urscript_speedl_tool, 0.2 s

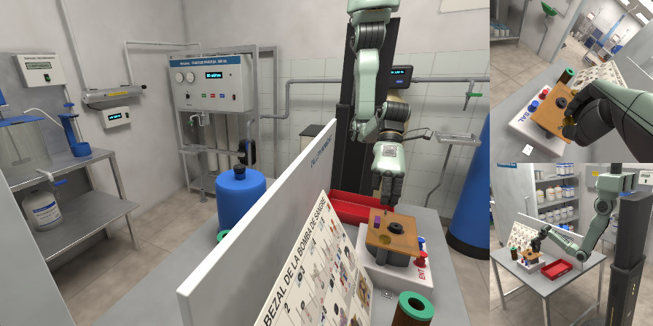R 406 393 620, 0 100 -3, -49 -3 -87, 15, tips 19 38 149, 30 73 150, 8 70 150, -14 52 67. Base. Camera 576, -2 38 92, 100 5 0

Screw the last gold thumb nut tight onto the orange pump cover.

speedl(in_tool([-0.001, -0.006, 0.028, 0.04, -0.02, -0.04]), a=5)
rq_move(255)
set_thumb([0.000, 0.000, 0.000])
set_index([0.000, 0.000, 0.000])
set_middle([0.000, 0.000, 0.000])
set_ring([0.000, 0.000, 0.000])
set_base([0.000, 0.000, 0.00])
